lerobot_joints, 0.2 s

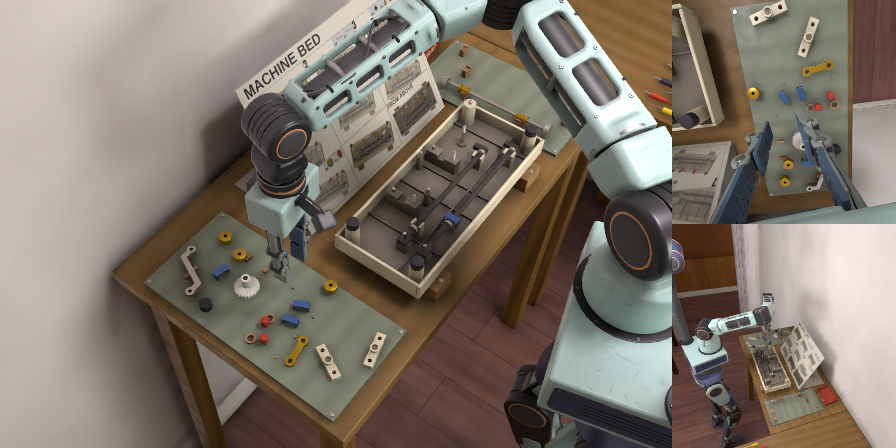R joints 43 69 80 107 -72 75 66, 499 71 120, -1 0 -100, 12 99 0, 35. Torso joints 442. Base. Camera 160 663 1093, 25 -56 -79, -92 -40 -1
{"j1.pos": 42.9, "j2.pos": 69.1, "j3.pos": 79.9, "j4.pos": 106.8, "j5.pos": -72.0, "j6.pos": 75.3, "j7.pos": 66.4, "grip.pos": 26, "t1.pos": 441.6, "forward.pos": 0.0, "left.pos": 0.0, "turn_left.pos": 0.0}

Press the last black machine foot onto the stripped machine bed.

{"j1.pos": 35.5, "j2.pos": 71.9, "j3.pos": 77.2, "j4.pos": 96.5, "j5.pos": -73.3, "j6.pos": 75.8, "j7.pos": 63.7, "grip.pos": 26, "t1.pos": 440.6, "forward.pos": -0.2, "left.pos": -0.2, "turn_left.pos": 0.0}
